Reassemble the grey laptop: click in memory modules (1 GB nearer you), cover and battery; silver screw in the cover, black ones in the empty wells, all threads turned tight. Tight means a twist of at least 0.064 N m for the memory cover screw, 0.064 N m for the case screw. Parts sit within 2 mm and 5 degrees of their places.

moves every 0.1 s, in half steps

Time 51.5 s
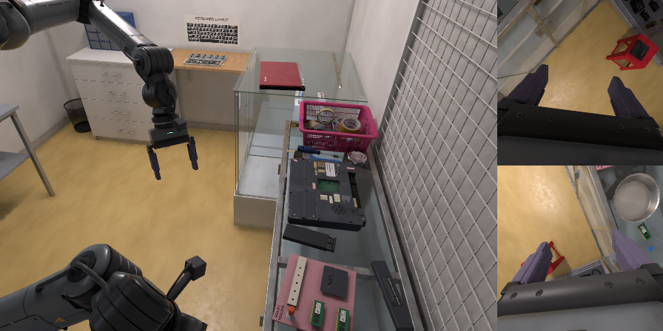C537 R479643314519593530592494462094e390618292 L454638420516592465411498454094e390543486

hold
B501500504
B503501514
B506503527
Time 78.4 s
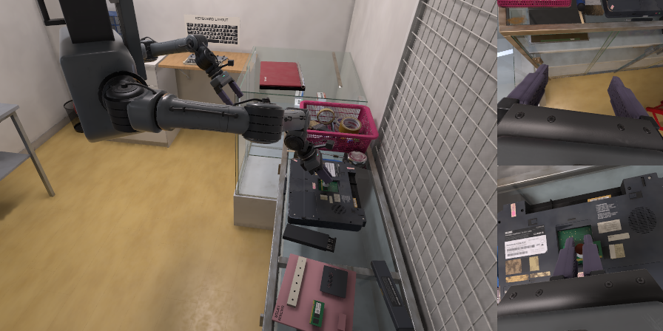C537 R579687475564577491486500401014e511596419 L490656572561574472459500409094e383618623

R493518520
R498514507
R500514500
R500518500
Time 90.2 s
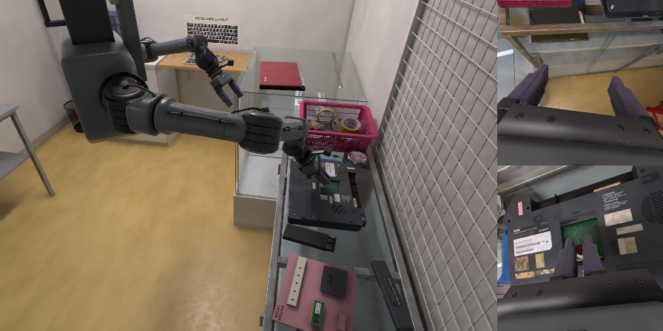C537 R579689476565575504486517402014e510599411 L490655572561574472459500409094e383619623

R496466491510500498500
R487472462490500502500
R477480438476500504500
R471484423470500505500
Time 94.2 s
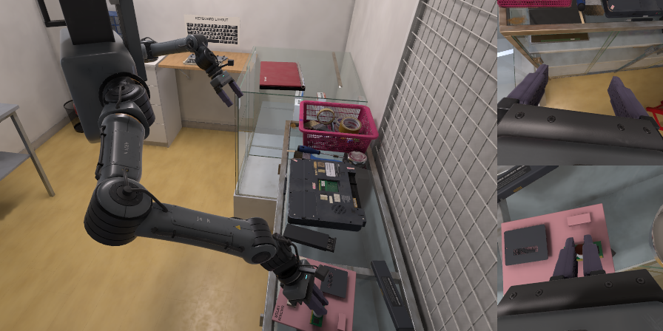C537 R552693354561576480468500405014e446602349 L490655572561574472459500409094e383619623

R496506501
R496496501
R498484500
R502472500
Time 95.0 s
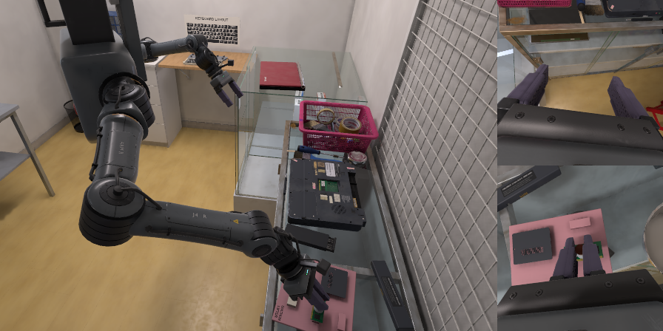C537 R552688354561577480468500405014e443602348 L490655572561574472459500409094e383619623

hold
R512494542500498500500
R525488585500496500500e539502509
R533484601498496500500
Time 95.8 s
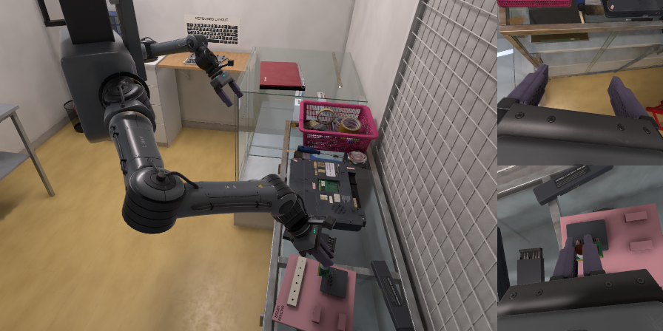C537 R561683385562576482473500404014e463599354 L490656572561574472459500409094e383619623

R531492600500496500500
R531494600500496500500
R530496598500496502500
R530500598500496502500e580482565
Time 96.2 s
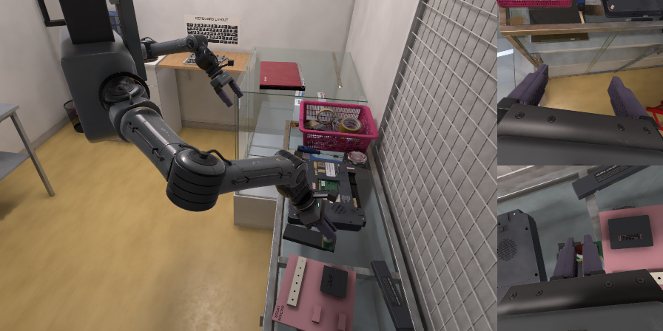C537 R567682405562576484475500403014e481596365 L490656572561574472459500409094e383619623

R531500600500494500500e577480570
R531502600500494500500
R530504598500496500500
R530506598500496500500
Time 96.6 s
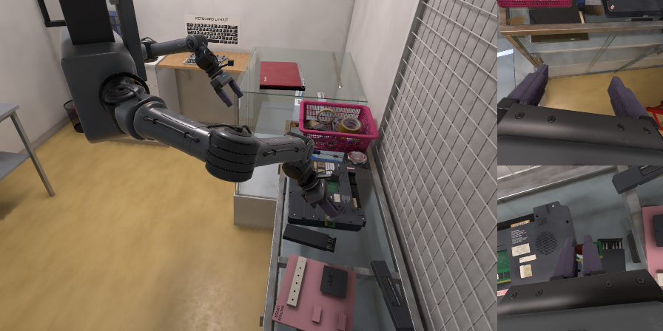C537 R574682430563577486479500402014e496593382 L490655572561574472459500409094e383619623

R529506600500496500500
R528506598500496500500
R530506598500496500500
R530508598500494500500e534504590
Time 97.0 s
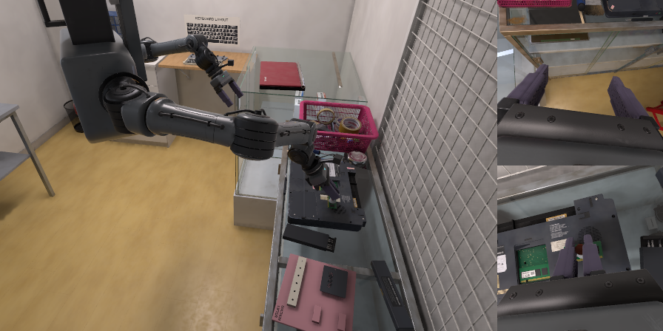C537 R580684449563577488482500402014e507594401 L490655573561574472459500409094e383619623

R531506600
R531506600500496500500
R527508592500496500500
R516504556
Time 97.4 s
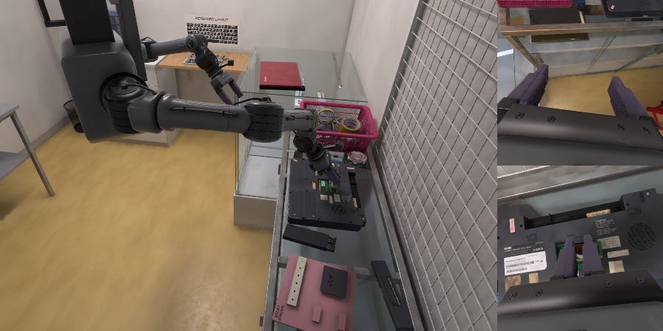C537 R587685474563577490485499401014e512596422 L490655573561574472459500409094e383619623

hold
hold
hold
hold
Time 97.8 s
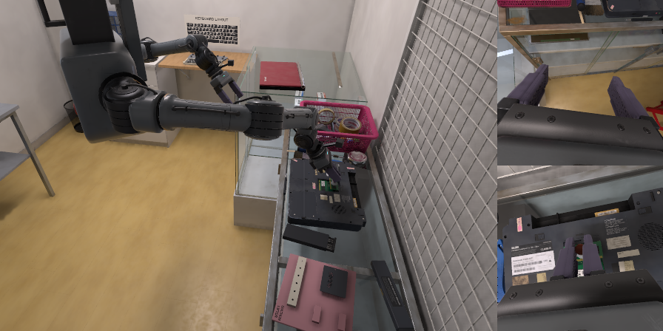C537 R588686475563577490486499401014e512597424 L490656572561574472459500409094e383619623

R500508502
R500516500502498500500
R500518500
R500512498
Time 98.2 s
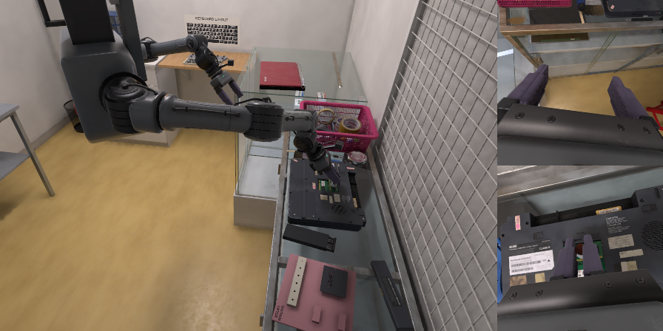C537 R588688476564577491486500401014e512598424 L490656573561574472459500409094e383619623

R500510500
R500510500
R500506500
hold
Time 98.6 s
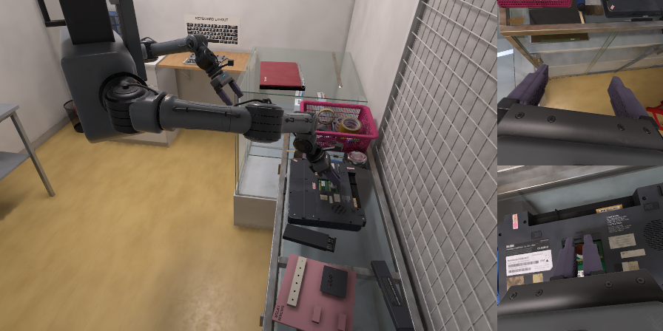C537 R588689476564577492486500401014e512599424 L490656572561574472459500409094e383619623

hold
R500502500
R500500500500500500519
hold
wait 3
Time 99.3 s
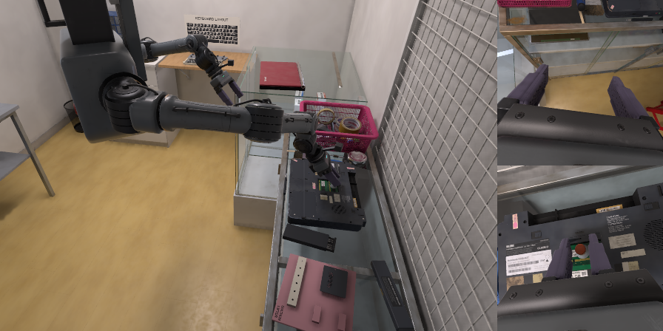C537 R588690476564577492486500401028e512599424 L490655573561574472459500409094e383619623

hold
R500500500
R500508500
R498518500
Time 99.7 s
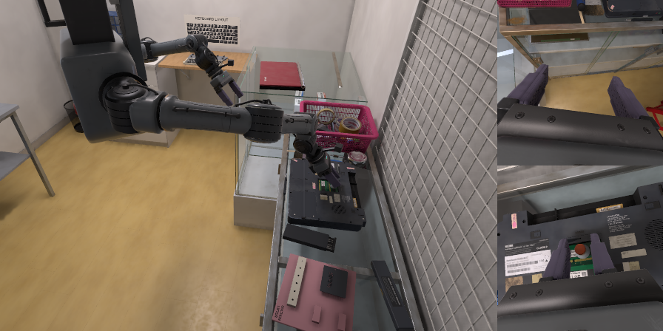C537 R588690476564577492486500401033e512599424 L490655573561574472459500409094e383619623

R498520499
R498518499
R498516500
R498514500
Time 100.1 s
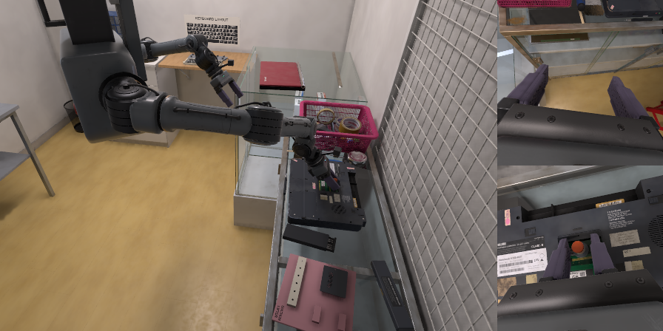C537 R588694476564576491486500401033e512601425 L490655572561574472459500409094e383619623

R496520499
R494526499
R494532499
R493538498
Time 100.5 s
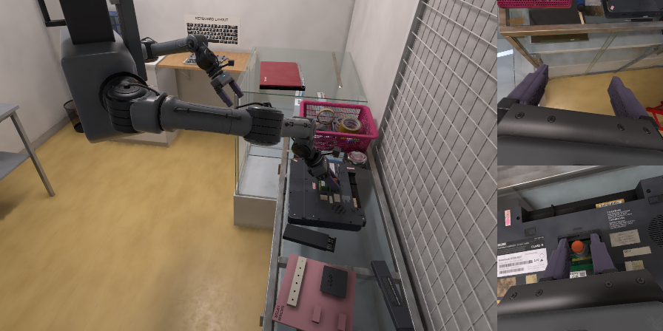C537 R588694476565576491486500401033e512602425 L491655572561574472459500409094e383619623

R491538498
R494534499
R498518500499500504500
R500500500e501492506
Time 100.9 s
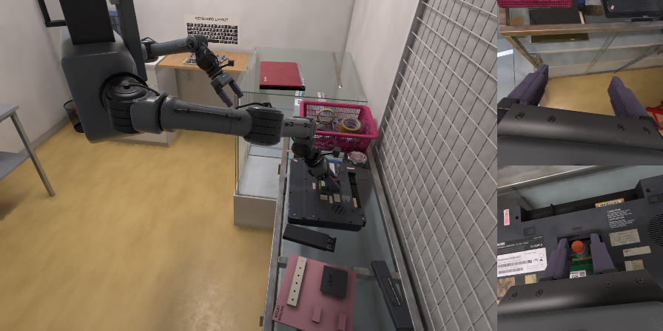C537 R587694475564576491486500401033e512602425 L490656572561574472459500409094e383619623

R502484501
R502470501
R502476501
hold
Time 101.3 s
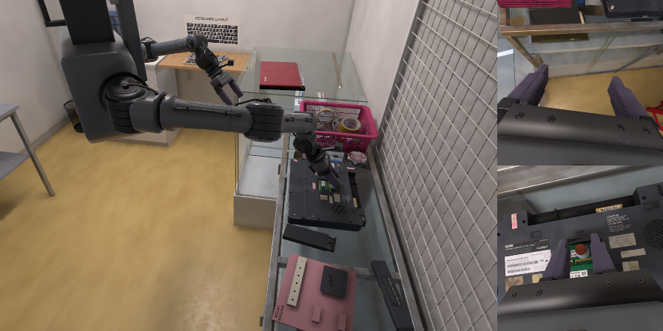C537 R588690476564576491486500401033e512599425 L490655572561574472459500409094e383619623

R500500500
R500500500500500500467
hold
hold
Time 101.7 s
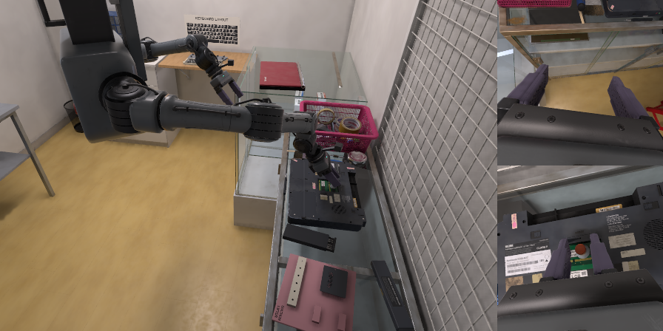C537 R588690476564577491486500401025e512599425 L490655573561574472459500409094e383619623

hold
hold
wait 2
R502498500
R502494500
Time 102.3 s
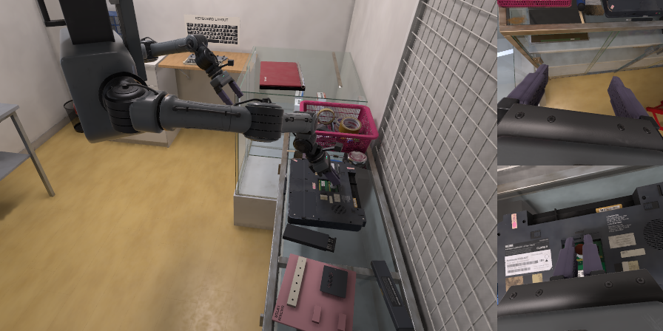C537 R588690476564577491486500401014e512599425 L490655573561574472459500409094e383619623

hold
hold
hold
R501496498512500497500
R499498496524500496500
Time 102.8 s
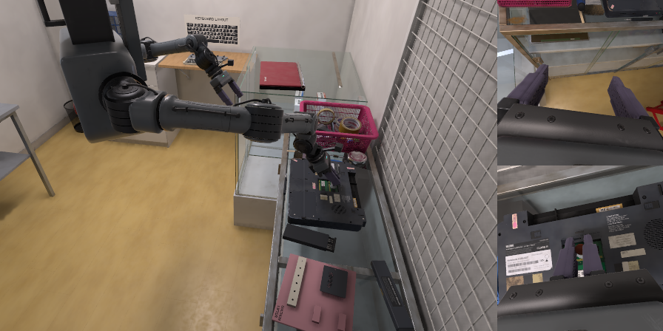C537 R588690476564577492486501401014e512599422 L490655573561574472459500409094e383619623

R499498496530500495500
R499494496530500495500
R499480496520500497500
R496470491506500499500
